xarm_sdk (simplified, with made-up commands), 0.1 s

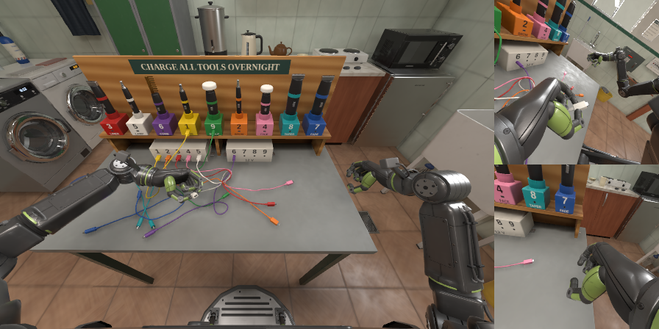R 448 -338 114, 17 43 -89, 96 -28 5, 17, tips 17 25 107, 17 69 107, 6 44 74, -10 40 66, -21 39 60. L 369 151 143, -65 -66 -36, -71 70 -1, 3, tips 18 -33 107, 18 -59 109, 6 -45 62, -10 -42 56, -22 -42 51. Base. Head 0 46. Camera 102 0 557, 70 0 -72, 0 -100 0
right.set_servo_cartesian([447.7, -337.7, 113.9, 176.7, -27.1, 75.4])
right.set_gripper_position(148)
right.move_thumb(17.3, 24.7, 106.7)
right.move_index(17.0, 69.3, 107.4)
right.move_middle(6.4, 43.7, 74.5)
right.move_ring(-9.9, 39.9, 66.0)
right.move_little(-21.1, 39.5, 59.8)
left.set_servo_cartesian([368.5, 151.2, 143.1, -177.6, -68.7, -137.0])
left.set_gripper_position(30)
left.move_thumb(18.5, -33.3, 106.5)
left.move_index(18.0, -58.5, 109.1)
left.move_middle(6.5, -44.7, 62.2)
left.move_ring(-10.4, -42.4, 55.9)
left.move_little(-22.0, -42.0, 51.0)
base.move(0.0, 0.0, 0.0)
head.move(0.0, 45.9)

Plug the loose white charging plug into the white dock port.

right.set_servo_cartesian([447.7, -337.6, 114.0, 176.7, -27.1, 75.4])
right.set_gripper_position(153)
right.move_thumb(17.4, 24.8, 106.7)
right.move_index(16.9, 69.3, 107.4)
right.move_middle(6.4, 43.8, 73.9)
right.move_ring(-9.9, 39.9, 65.5)
right.move_little(-21.6, 39.5, 59.0)
left.set_servo_cartesian([373.8, 163.0, 154.0, -177.5, -70.6, -128.0])
left.set_gripper_position(0)
left.move_thumb(19.2, -47.9, 97.6)
left.move_index(21.8, -41.3, 97.5)
left.move_middle(6.5, -44.8, 62.2)
left.move_ring(-10.6, -42.6, 55.5)
left.move_little(-21.6, -42.1, 51.2)
head.move(-0.1, 45.8)
